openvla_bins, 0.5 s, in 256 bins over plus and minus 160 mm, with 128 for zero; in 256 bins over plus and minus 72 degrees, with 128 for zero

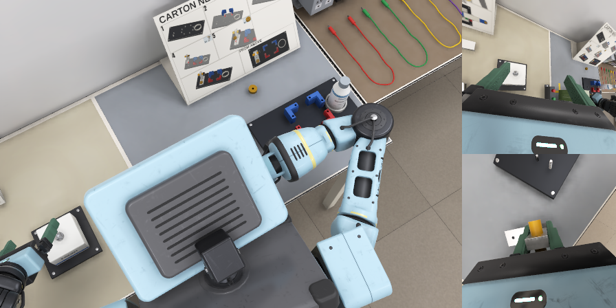R 71 57 1350, 10 2 99, 95 28 -11, 30. L -436 180 1054, -3 -47 88, 87 -44 -20, 110. Base. Camera 1331, 0 -38 -93

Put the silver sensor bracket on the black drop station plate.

132 107 126 128 115 94 0 128 128 128 128 128 128 255 128 128 128
